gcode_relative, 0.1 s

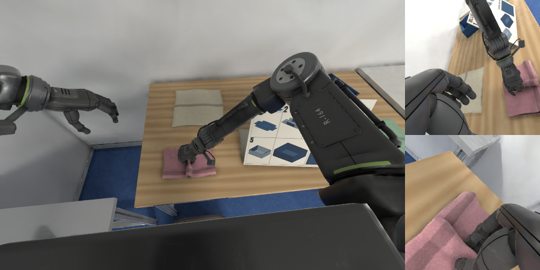R 386 34 22, 0 0 -100, 0 100 0, 8, tips 14 22 105, 17 42 105, 3 42 105, -11 38 103, -23 72 92. L 381 229 333, 0 0 -100, -47 88 0, 55, tips 13 -5 104, 18 -73 105, 3 -73 105, -11 -74 102, -23 -74 92. Base. Head -6 57. Camera 123 -5 648, 53 -6 -84, -10 -99 0

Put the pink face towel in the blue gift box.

T1 G91 G1 X0.0 Y0.0 Z6.2 A0.0 B0.0 C0.0 S0.4
T2 G91 G1 X0.0 Y0.0 Z0.0 A0.0 B0.0 C0.0 S55.6
